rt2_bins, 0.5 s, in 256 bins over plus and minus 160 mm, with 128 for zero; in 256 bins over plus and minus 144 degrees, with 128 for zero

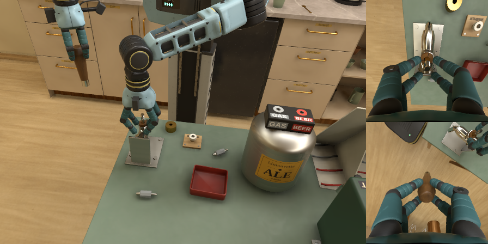R 475 -205 1107, 0 0 -100, 79 62 0, 11, tips 19 -14 130, 19 13 130, -19 12 130, -19 -13 130. L 544 -3 951, 0 0 -100, -18 98 0, 21, tips 19 19 131, 19 -19 131, -19 -17 131, -19 17 131. Camera 1074 232 1464, -74 -16 -65, -25 97 4

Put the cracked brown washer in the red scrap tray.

0 128 128 128 128 128 128 254 128 128 128 128 128 128 128 128 128 128 128 128 128 128 146 128 128 128 247 128 123 126 128 135 125 128 135 125 128 120 125
